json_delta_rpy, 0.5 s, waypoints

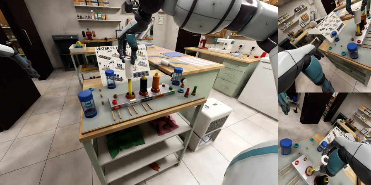R 671 -367 258, -1 0 -100, 100 2 -1, 32, tips 22 32 153, 34 85 154, 9 83 154. L 797 49 226, 0 -1 -100, -65 76 -1, 119, tips 21 14 152, 30 -130 154, 6 -130 154. Camera 245 -59 392, 64 -56 -52, -66 -75 0

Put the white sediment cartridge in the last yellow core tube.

{"right": {"position": {"x": 0.1, "y": 1.1, "z": -57.9}, "grip": 0.14, "thumb": {"thumb_x": 1.1, "thumb_y": 15.5, "thumb_z": -3.9}, "index": {"index_x": -1.2, "index_y": -8.9, "index_z": -2.0}, "middle": {"middle_x": -0.2, "middle_y": -7.8, "middle_z": -2.4}}, "left": {"position": {"x": 0.2, "y": 0.0, "z": -0.1}}}
